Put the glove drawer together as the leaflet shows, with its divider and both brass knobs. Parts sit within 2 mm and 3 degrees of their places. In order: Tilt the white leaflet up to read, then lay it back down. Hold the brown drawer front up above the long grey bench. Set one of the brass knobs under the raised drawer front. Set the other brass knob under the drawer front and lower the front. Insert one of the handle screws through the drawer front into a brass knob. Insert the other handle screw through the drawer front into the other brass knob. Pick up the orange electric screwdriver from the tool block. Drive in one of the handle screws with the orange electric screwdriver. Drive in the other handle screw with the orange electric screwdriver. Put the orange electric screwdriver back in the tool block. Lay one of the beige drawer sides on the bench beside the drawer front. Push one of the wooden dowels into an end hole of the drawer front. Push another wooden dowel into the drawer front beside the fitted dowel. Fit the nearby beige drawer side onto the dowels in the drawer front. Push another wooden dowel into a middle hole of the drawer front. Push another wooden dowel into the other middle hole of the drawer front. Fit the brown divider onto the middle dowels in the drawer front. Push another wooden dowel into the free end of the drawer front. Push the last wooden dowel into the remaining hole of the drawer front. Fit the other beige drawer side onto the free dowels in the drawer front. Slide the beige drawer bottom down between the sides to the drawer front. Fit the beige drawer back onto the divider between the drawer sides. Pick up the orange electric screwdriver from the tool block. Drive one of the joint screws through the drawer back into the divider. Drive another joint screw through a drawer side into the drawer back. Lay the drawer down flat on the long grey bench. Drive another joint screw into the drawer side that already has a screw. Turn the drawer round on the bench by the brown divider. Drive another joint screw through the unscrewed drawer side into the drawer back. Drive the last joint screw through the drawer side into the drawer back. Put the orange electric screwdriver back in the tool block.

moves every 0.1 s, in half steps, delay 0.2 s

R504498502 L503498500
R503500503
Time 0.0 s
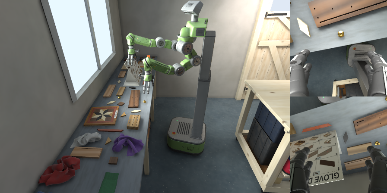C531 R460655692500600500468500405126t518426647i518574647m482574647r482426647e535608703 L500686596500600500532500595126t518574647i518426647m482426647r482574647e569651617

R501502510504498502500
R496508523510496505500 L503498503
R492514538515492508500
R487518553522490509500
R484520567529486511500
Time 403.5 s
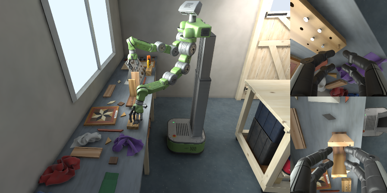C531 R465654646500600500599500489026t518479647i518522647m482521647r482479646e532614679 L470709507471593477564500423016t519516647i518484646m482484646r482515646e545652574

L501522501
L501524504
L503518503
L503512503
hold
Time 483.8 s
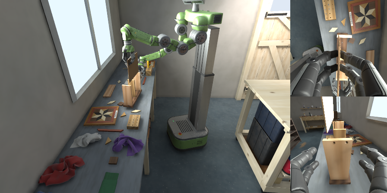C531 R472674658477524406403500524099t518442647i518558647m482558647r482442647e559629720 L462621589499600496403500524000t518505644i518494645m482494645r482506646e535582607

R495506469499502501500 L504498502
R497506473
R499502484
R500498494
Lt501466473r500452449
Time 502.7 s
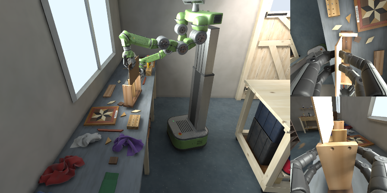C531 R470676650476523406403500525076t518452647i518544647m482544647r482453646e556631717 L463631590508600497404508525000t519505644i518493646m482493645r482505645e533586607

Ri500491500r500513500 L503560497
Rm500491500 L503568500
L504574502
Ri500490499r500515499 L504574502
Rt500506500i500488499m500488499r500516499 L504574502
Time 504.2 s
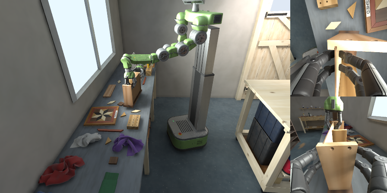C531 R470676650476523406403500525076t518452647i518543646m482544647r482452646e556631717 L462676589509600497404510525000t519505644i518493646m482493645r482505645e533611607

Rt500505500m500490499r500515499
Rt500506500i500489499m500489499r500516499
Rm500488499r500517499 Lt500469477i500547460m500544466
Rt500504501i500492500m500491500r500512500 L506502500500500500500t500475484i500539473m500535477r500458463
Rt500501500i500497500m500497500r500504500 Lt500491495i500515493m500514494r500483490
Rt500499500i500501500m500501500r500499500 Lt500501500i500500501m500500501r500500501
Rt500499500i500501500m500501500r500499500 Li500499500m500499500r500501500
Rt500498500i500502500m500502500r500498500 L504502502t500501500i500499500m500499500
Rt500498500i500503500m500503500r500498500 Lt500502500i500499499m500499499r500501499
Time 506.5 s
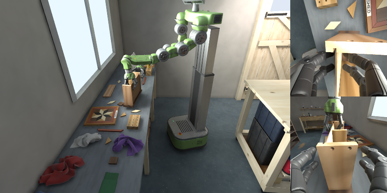C531 R470676650476523406403500525102t518441647i518558647m482559647r482441647e556631717 L462678589509600497404510526018t519517646i518482647m482483646r482517646e533612607

R512486539e517514512 L504464502
R511480561506500497500e521516519 L504448502
R507474581511500495500 L506444503e497486500
R498470600519502491500 L507450502
R489466614526506487500e494478525 L504458502
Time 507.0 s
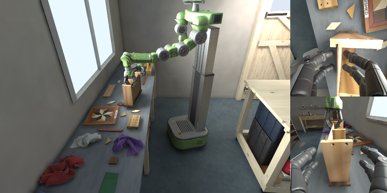C531 R471673659476526406403500525102t518441647i518558647m482559647r482441647e560633719 L462671589509600497404509525018t519517646i518482647m482483646r482517646e533610607

R485464621532508484500e491480525 L506462503501500501500e493484498
R488464624534510484500e486486526 L507460504500500506500e506498500
R492460623536510483500e490494515 L515458508500500514500e527522505
R495458623536512483500 L520456509499500520500
R496456624537512484500e471476527 L508468500502500511500
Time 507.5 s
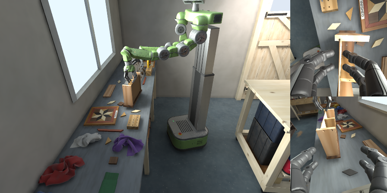C531 R469665689475551418405505532102t518441647i518558647m482559647r482441647e561629726 L463660590506600497404506525018t519517646i518482647m482483646r482517646e534609607

R495454623540512484500e465470527 L495480491506500500500
R492454620540512484500e460464527 L490490490506500495500
R488452618540512484500
R491456619540512481500
R493454621540512481500
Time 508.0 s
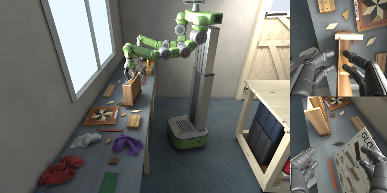C531 R467655722476578442410505544102t518441647i518558647m482559647r482441647e554623732 L463654590501600500403501526018t519517646i518482647m482483646r482517646e536609607

R492456623539512483500
R491458621537512481500
R485460621537512481500
R482462618536510480500e435448536
R482464610535510481500
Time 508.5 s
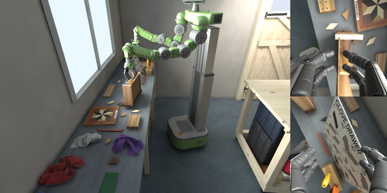C531 R464645754486595472416504555102t518441647i518558647m482559647r482441647e543608741 L463654590500600500403501526018t519517646i518482647m482483646r482517646e536609607

R487464597530508483500
R493468578524506488500
R497476555517504492500
R501486527510502496500
hold
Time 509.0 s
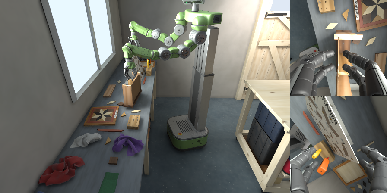C531 R460638780499600497421502561102t518441647i518558647m482559647r482441647e529595749 L462654590501600500403501526018t519517646i518482647m482483646r482517646e536609607

R503496497
hold
hold
hold
L504498499
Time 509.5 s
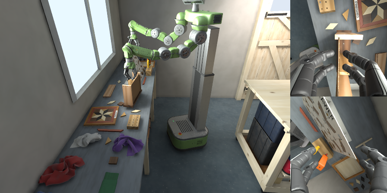C531 R460636782501600500421501562102t518441647i518558647m482559647r482441647e528593750 L463654590501600500403501526018t519517646i518482647m482483646r482517646e536609607

R504498496
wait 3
B500499502
B502498509
B504497520
L503500497 B507496531
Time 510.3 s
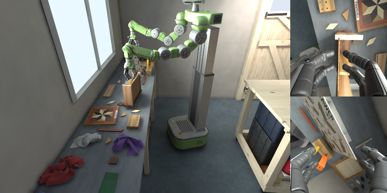C531 R459637782501600500421501561102t518441647i518558647m482559647r482441647e527594750 L463654589501600500403501525018t519517646i518482647m482483646r482517646e536609607

B509495540
B511494549
B512492558
B514491566
B516490572
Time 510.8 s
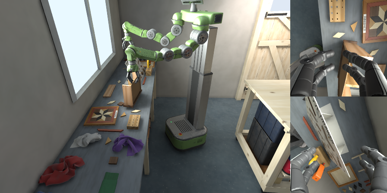C531 R442637761501600500413501550102t518441647i518558647m482559647r482441647e515594740 L471655570501600500401501512018t519517646i518482647m482483646r482517646e541609599

B517490576
B517490580
B518490583
B518490584
B518489583
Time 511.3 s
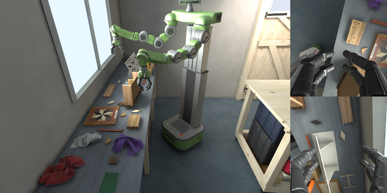C531 R416637713501600500403501525102t518441647i518558647m482559647r482441647e493593714 L495654538501600500401501485018t519517646i518482647m482483646r482517646e554609584

B518490581
B517490578
B516491573
B514491568
B513492561
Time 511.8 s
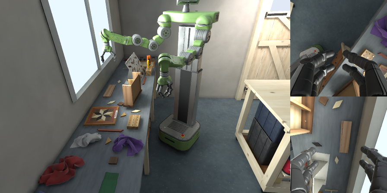C531 R404637655501600500400501496102t518441647i518558647m482559647r482441647e477593678 L531655510501600500410501457018t519517646i518482647m482483646r482517646e574609572

B511493552
B509494543
B507495534
B505497524
B503498512
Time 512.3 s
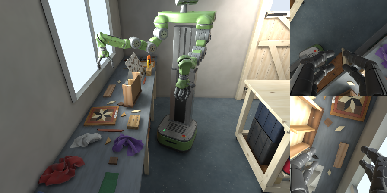C531 R405637616501600500403501476102t518441647i518558647m482559647r482441647e472593651 L558655498500600500420501440018t519517646i518482647m482483646r482517646e589609567

hold
hold
hold
hold
hold
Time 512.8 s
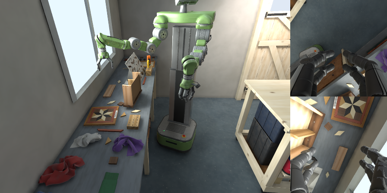C531 R406637610501600500404501473102t518441647i518558647m482559647r482441647e472594645 L562654497501600500422501438018t519517646i518482647m482483646r482517646e593609566

hold
R504502502 L504502502
R504512502e497516497 L503514503e497514497
R503528503e497532497 L504530504e497530497
R504544502e497544497 L504546504e499542499
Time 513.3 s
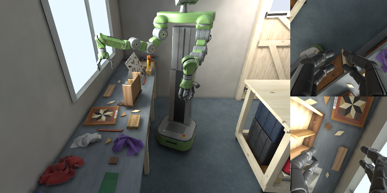C531 R406637610501600500404501473102t518441647i518558647m482559647r482441647e472594645 L562655497501600500422501438018t519517646i518482647m482483646r482517646e593609566

R504550502e499548496 L503550503e499544499
R504550502e499548496 L501550501e497546497
R504544502e497546497 L503544500e499544496
R504542502e497544497 L504542502e499544496
R504542502e497546497 L506544503e499544499
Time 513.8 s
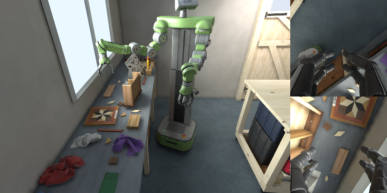C531 R406650610501600500404501473102t518441647i518558647m482559647r482441647e472605645 L562667497501600500422501438018t519517646i518482647m482483646r482517646e593620566

R504540502e496544496 L504542504e499542499
R504532502e496536496 L503532503e499534496
R504516502e496522496 L503516503e499522496
hold
hold
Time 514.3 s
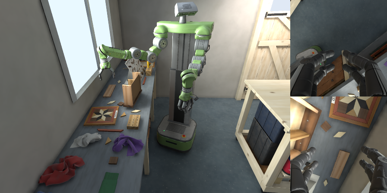C531 R406660610501600500404501473102t518441647i518558647m482559647r482441647e472616645 L562678497501600500422501438018t519517646i518482647m482483646r482517646e593631566

hold
hold
R502518520501504499500
R502540540502508496500
R500562561502512496500
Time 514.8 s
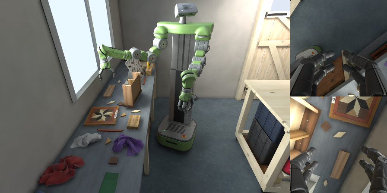C531 R406660610501600500404501473102t518441647i518558647m482559647r482441647e472617645 L563678497501600500422501438018t519517646i518482647m482483646r482517646e593633566

R496572575502514496500
R496580583502516496500
R499584586502518496500
R503584588500518494500
R501580589500518494500e501556542 Le497496497
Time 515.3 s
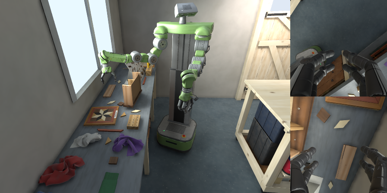C531 R405678627505600501401505485102t518441647i518558647m482559647r482441647e473628653 L562678497501600500422501438018t519517646i518482647m482483646r482517646e593632566

R487576589500518497500e493552539 Le499494499
R472572587500516500500
R455558575500514506500
R447546561501512513500
R451532544501508516500
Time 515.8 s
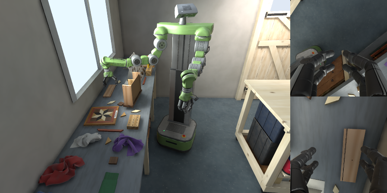C531 R401699650508600500400508501102t518441647i518558647m482559647r482441647e472641664 L563678497501600500422501438018t519517646i518482647m482483646r482517646e593632566

R464522531501504513500
R481508515501502507500
R494500505
hold
hold
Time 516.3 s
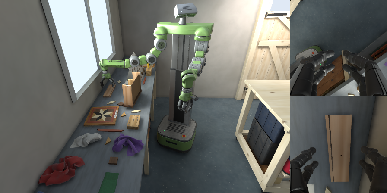C531 R391706659501600500400501507102t518441647i518558647m482559647r482441647e467644669 L562678497501600500422501438018t519517646i518482647m482483646r482517646e593632566

hold
hold
R503526497
R503554497499500501500
R503568497
R501562499
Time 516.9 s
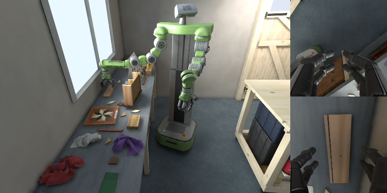C531 R391709658500600500400500507102t518441647i518558647m482559647r482441647e467645669 L563678497501600500422501438018t519517646i518482647m482483646r482517646e593632566

R503554500
R504542502
R504520502
hold
R503498500
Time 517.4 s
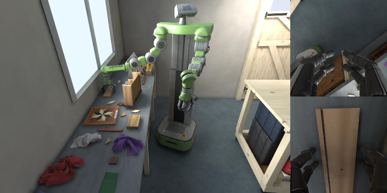C531 R390724658500600500400500507102t518441647i518558647m482559647r482441647e467650669 L562678497501600500422501438018t519517646i518482647m482483646r482517646e593632566

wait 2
Rt500504500i500497500m500498500r500503500 Lt500503500i500498499m500497500r500503500
Rt500510500i500492500m500492500r500508500 Lt500509500i500492499m500492500r500508500
Rt500512500i500488500m500489500r500512500 Lt500514500i500487500m500487500r500514500
Rt500509500i500488500m500489500r500512500 Lt500517500i500483500m500483500r500517500
Rt500505500i500488500m500488500r500512500 Lt500517500i500482500m500482500r500518500
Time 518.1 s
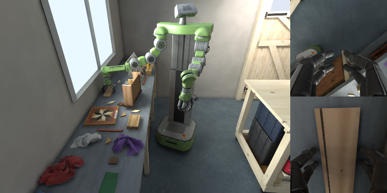C531 R390724658500600500400500507094t518445647i518555647m482557647r482443646e467650669 L562678497501600500422501438024t519520647i518480646m482480646r482520646e593632566

Rt500503500i500495500m500490500r500505500 Lt500517500i500481500m500481500r500518500
Rt500493500i500499500m500499500r500501500 Lt500517500i500481500m500481500r500519500
Rt500511499i500476497m500477497r500525497 Lt500517500i500481500m500482500r500518500
Rt500529495i500453487m500454487r500548487 Lt500512500
Rt500543489i500440474m500440475r500563474 Lm500493500
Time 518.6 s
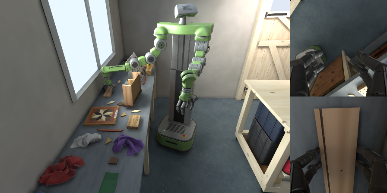C531 R390724658500600500400500507078t518452647i518546647m482546647r482453646e467650668 L562678497501600500422501438077t519547647i518454647m482453647r482546647e593632566

Li500498500
hold
R503498503t500540490 Lr500501500
hold
R503494503 L500498506501498501500
R503478500 L485488519508490506500
R503456500 L469478537517478512500
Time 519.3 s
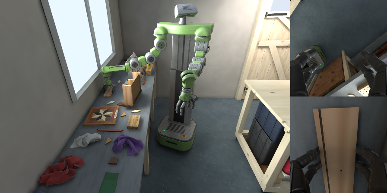C531 R390724658500600500400500507073t518454646i518543646m482543646r482454646e467650669 L562678497501600500422501437102t519559647i518441647m482441647r482559647e593632566

R503430500500502500500 L453466555526468516500
R509416495497504497500 L441460569533460518500
R525412471489510494500e504474496 L434454573539456518500e490446501
R543418446479518487500e504490496 L431452576542456518500e492458500
R555418427474522484500e500498494 L431454573546458517500e492470500
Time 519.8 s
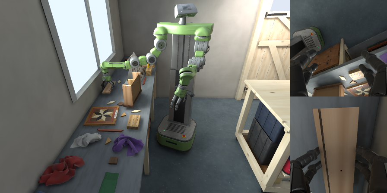C531 R391710657501600498400501509073t518454646i518543646m482543646r482454646e468646669 L550671510487597519440507420102t519559647i518441647m482441647r482559647e592623567

R559416420471524481500e502502493 L431456570548458516500e492480500
R558412416471524481500e500500492 L431452567549460514500e492488500
R554412414471522481500e500498494 L434452567552462514500e493496501
R551412411471522478500e497494491 L439450566555466512500e493502501
R548412408471522475500e495490489 L440448565556468507500e490508501
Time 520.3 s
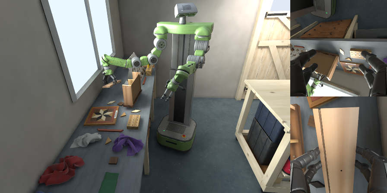C531 R405689637511596473405519526073t518454646i518543646m482543646r482454646e472647667 L531659528462581546469536412102t519559647i518441647m482441647r482559647e590616569

R548414408473522471500e493492487 L441444563558472506500e487514504
R550412410474520467500e498486489 L444442566559476505500e488522508
R554410414476516462500 L448440568561478500500
R559410420477514458500 L451442571562482499500e487544518
R566410424479512457500e500468489 L454438574562484496500e488566522
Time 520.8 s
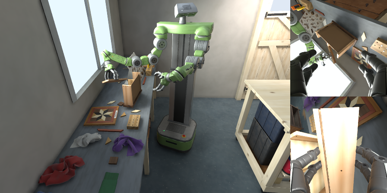C531 R417667613524582448419547535073t518454646i518543646m482543646r482454646e472644663 L514644545444550567488574434102t519559647i518441647m482441647r482559647e587618571

R572414427479508454500 L458438575562486496500e489566529
R579416429479502454500e502484487 L461438570560488496500e493546537
R587420432479500454500 L467442564554490496500
R595430435480498456500 L474456552544492497500
R598434435479496454500 L483464538531494498500
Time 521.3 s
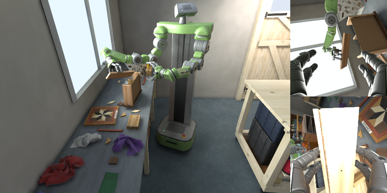C531 R435645593547557433446579529073t518454646i518543646m482543646r482454646e474635659 L501627564436514576498598481102t519559647i518441647m482441647r482559647e585630579

R602440437477496455500 L494482520517496501500
R604444438477496455500
R599448442477498458500
R591454448479498463500 L503498500500500500500
R573462461483500470500 L504498502
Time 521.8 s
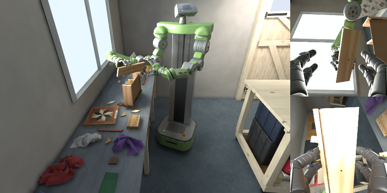C531 R460629576565522427480597512073t518454646i518543646m482543646r482454646e484640655 L498621570433500574500600500102t519559647i518441647m482441647r482559647e585635585

R555470473488500476500
R530484488492500486500
R513494496
hold
hold
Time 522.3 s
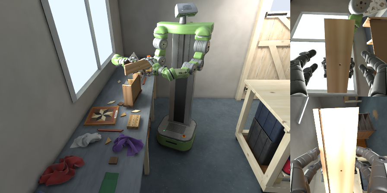C531 R474621568567500426500600500073t518454646i518543646m482543646r482454646e494647653 L498621570433500574500600500102t519559647i518441647m482441647r482559647e585635585

Re508450503
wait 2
R506496503
L504498502
R504498502501500499500
R503498500
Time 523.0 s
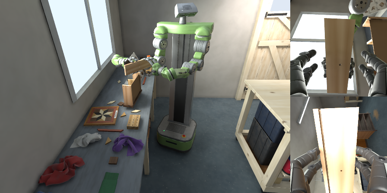C531 R474621568567500426500600500073t518454646i518543646m482543646r482454646e494647653 L498621570433500574501600500102t519559647i518441647m482441647r482559647e585635585

L504498502
L500498508
L489498524500500503500
L482498533501500504500
L479498533
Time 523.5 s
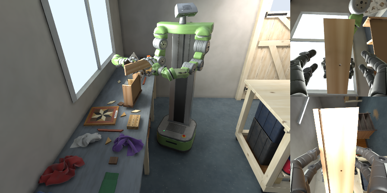C531 R474621568567500426501600501073t518454646i518543646m482543646r482454646e494647653 L497621571433500574500600500102t519559647i518441647m482441647r482559647e585635585

L479498530
L479498528
L487498521
L495500510
hold
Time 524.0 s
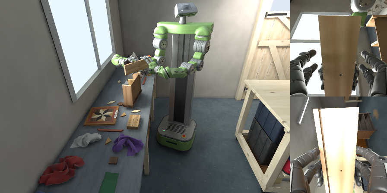C531 R474621568567500426501600501073t518454646i518543646m482543646r482454646e494647653 L491621579433499574499600501102t519559647i518441647m482441647r482559647e583638589

L504498502
hold
Lt500494500i500505500m500505500r500495500
Lt500489500i500511500m500511500r500490500
Lt500489500i500511500m500511500r500489500
Lt500493500i500512500m500511500r500489500
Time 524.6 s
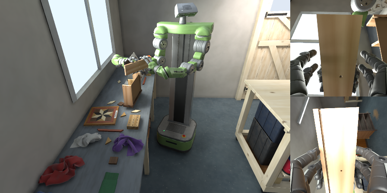C531 R474621568567500426501600501073t518454646i518543646m482543646r482454646e494647653 L490621579433499574499600501096t519556647i518444647m482444647r482556647e582638589

Lt500496500i500505500m500505500r500496500
Lt500496500i500500499m500505500r500496500
Lt500499500i500512499m500512499r500488499
Lt500481498i500537493m500537493r500463493
Lt500465492i500557480m500556480r500444480
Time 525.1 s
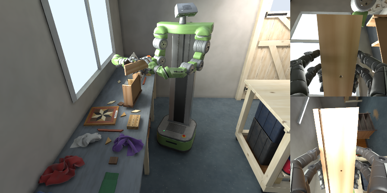C531 R474621568567500426501600501073t518454646i518543646m482543646r482454646e494647653 L490621579433499574499600501078t519546647i518453646m482453647r482547647e582638589

Lt500460489i500559475m500559475r500438474
Li500558476m500558476
Lt500462490i500557477m500557477r500440476
Lt500465492i500554480m500554480r500443479
Lt500467493i500551482m500551482r500446481
Lt500469494i500549484m500549484r500448483
R504498502500500500500t500521498i500467493m500467493r500535493 Lt500470495i500548485m500548485r500450484
Rt500499500i500500501m500500501r500500501 Lt500471495i500547485m500547485r500450485
Ri500501500m500501500r500499500 Lr500450484
Rt500498500i500501500m500501500r500499500 Lt500469494i500549484m500549484r500448483
Rt500498500r500498500
Rt500497500i500501500m500501500r500498500 Lt500468493i500550483m500550483r500447482
Rt500493500i500509500m500509500r500492500
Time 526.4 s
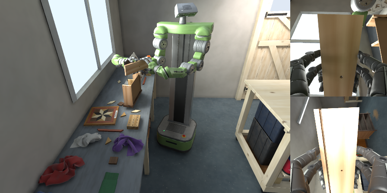C531 R474621568567500426500600500079t518451646i518546647m482547647r482452646e494647653 L490621579433499574499600501073t519546646i518457646m482457646r482546646e582638589

Rt500491500i500515500m500514500r500490500
Ri500511500m500511500r500492500 Lt500468494i500549484m500549484r500448483
Rt500497500i500504500m500504500
hold
Rm500499500
hold
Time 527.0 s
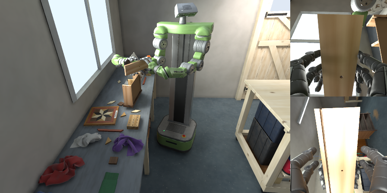C531 R474621568567500426500600500101t518442647i518559647m482559647r482442647e494647653 L490621579433499574499600501073t519546646i518457646m482457647r482546646e582638589

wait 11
L516502491493500501500
L536510474482500501500
L561518454469502499500
L581526437459502497500
R498498510 L593532427452502498500
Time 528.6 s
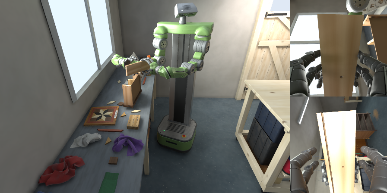C531 R474621568567500426500600500100t518442647i518559647m482559647r482442647e494647653 L495623575433505574499600493073t519546646i518457646m482457647r482546646e584638588

R484498524 L596534424448500497500
R479498533498498504500 L596534424448500497500
R485500533495494510500e489496502 L599534424448500497500e540474479
R519504512491488517500e496498493 L599536424446500495500
R567510475484482526500 L600534422446500495500
